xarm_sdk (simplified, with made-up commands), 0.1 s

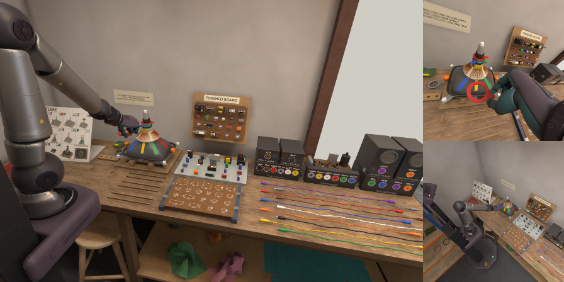R 489 -8 252, 26 22 -94, 86 -49 12, 2, tips 15 34 124, 17 57 125, 7 45 63, -10 42 56, -22 42 51. Base. Camera -336 -544 708, 87 16 -46, 20 -98 3
arm.set_servo_cartesian([489.0, -7.9, 252.1, 172.5, -18.7, 62.6])
arm.set_gripper_position(18)
arm.move_thumb(15.5, 34.3, 123.8)
arm.move_index(16.5, 57.4, 124.9)
arm.move_middle(6.9, 45.1, 62.6)
arm.move_ring(-10.3, 42.0, 56.4)
arm.move_little(-21.9, 41.8, 51.2)
base.move(0.0, 0.0, 0.0)

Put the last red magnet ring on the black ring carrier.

arm.set_servo_cartesian([552.4, -16.9, 304.9, 171.9, -16.3, 76.7])
arm.set_gripper_position(0)
arm.move_thumb(18.1, 54.7, 116.3)
arm.move_index(19.6, 38.4, 116.7)
arm.move_middle(6.9, 45.1, 62.5)
arm.move_ring(-10.2, 42.9, 55.5)
arm.move_little(-21.4, 41.4, 51.4)
base.move(0.0, -0.1, 0.0)
